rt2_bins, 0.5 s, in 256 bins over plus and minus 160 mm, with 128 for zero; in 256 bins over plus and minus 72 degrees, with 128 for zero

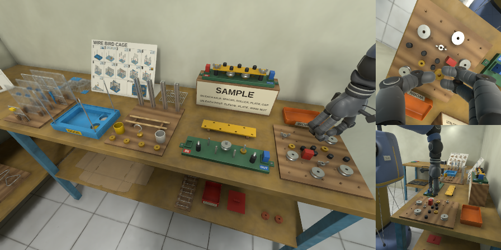R 716 -284 100, 1 0 -100, -53 85 0, 10, tips 0 -18 158, 15 16 161, -15 15 160. Camera 134 24 543, 70 27 -67, 36 -93 -1

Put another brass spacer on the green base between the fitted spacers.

0 82 227 128 128 127 168 255 128 128 128 128 128 128 128 128 128
